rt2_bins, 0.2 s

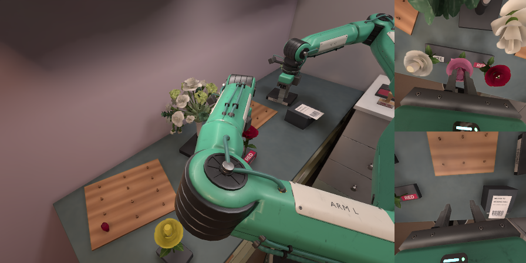R 483 -303 196, 1 0 -100, -10 -100 0, 47. L 544 59 191, 0 0 -100, -11 -99 0, 18. Base. Camera 350 553 687, 44 -62 -65, -83 -56 -3

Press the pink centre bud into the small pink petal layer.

0 128 128 128 128 128 128 146 127 128 124 128 128 128 222 128 128 128
